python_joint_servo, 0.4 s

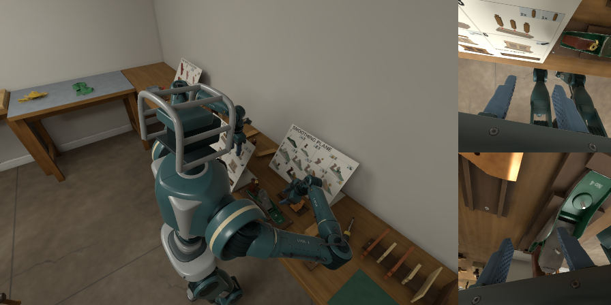R joints 66 37 -78 92 -85 70 -75, 458 -66 947, -12 49 -86, -84 -51 -17, 60. L joints 130 52 -118 126 -68 82 61, 349 200 1122, 0 1 -100, -10 -100 -1, 50. Torso joints 469. Base. Camera -166 -477 1826, 44 62 -65, 82 -57 0
right.servo_j([1.155, 0.637, -1.357, 1.606, -1.481, 1.214, -1.303])
right.gripper.move(0.060)
left.servo_j([2.272, 0.906, -2.054, 2.199, -1.182, 1.425, 1.061])
left.gripper.move(0.050)
torso.move(0.469)
base.move(0.000, 0.000, 0.000)

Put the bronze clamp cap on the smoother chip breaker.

right.servo_j([1.316, 0.368, -1.442, 1.114, -1.507, 1.539, -2.058])
left.servo_j([2.272, 0.907, -2.054, 2.199, -1.181, 1.425, 1.059])
